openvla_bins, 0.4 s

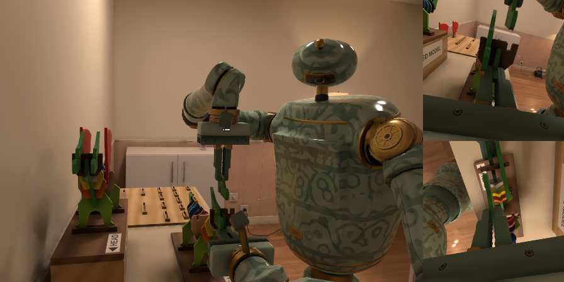R 23 78 716, -3 99 13, -97 0 -24, 6. L 28 192 647, -24 -13 96, 97 1 24, 6. Base. Camera 428, 4 -99 -12

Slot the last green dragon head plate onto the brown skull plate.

140 140 94 128 128 128 0 128 128 128 128 128 128 0 128 128 128
